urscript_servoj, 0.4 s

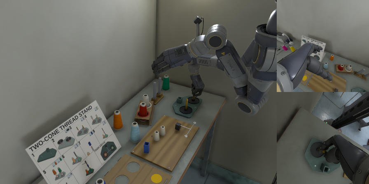R joints 3 33 27 47 -18 -92 166, 478 -340 66, 37 -5 -93, -91 15 -38, 0, tips 2 52 117, 23 46 122, 5 61 126, -10 42 57, -22 42 51. L joints -70 34 55 133 -36 -92 39, 453 118 452, 44 -41 -80, -73 -69 -4, 96, tips 15 12 123, 21 -106 124, 4 -106 125, -13 -107 122, -28 -104 102. Torso joints 782. Base. Camera 78 919 865, 47 -71 -53, -84 -54 -2
servoj([0.0557, 0.5840, 0.4761, 0.8117, -0.3128, -1.5991, 2.9051]) # right
rq_move(255) # right
set_thumb([0.002, 0.052, 0.117]) # right
set_index([0.023, 0.046, 0.122]) # right
set_middle([0.005, 0.061, 0.126]) # right
set_ring([-0.010, 0.042, 0.057]) # right
set_little([-0.022, 0.042, 0.051]) # right
servoj([-1.2233, 0.5932, 0.9546, 2.3292, -0.6348, -1.6126, 0.6840]) # left
rq_move(0) # left
set_thumb([0.015, 0.012, 0.123]) # left
set_index([0.021, -0.106, 0.124]) # left
set_middle([0.004, -0.106, 0.125]) # left
set_ring([-0.013, -0.107, 0.122]) # left
set_little([-0.028, -0.104, 0.102]) # left
set_torso([0.782])
set_base([0.000, 0.000, 0.0000])

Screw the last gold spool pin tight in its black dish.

servoj([0.0388, 0.5568, 0.4797, 0.8561, -0.3079, -1.6193, 2.9143]) # right
rq_move(141) # right
set_thumb([0.015, 0.020, 0.125]) # right
set_index([0.024, 0.080, 0.125]) # right
set_middle([0.006, 0.077, 0.125]) # right
set_ring([-0.010, 0.041, 0.064]) # right
set_little([-0.021, 0.039, 0.059]) # right
servoj([-1.2273, 0.5893, 0.9561, 2.3396, -0.6337, -1.6173, 0.6834]) # left
set_base([0.000, 0.000, -0.0001])
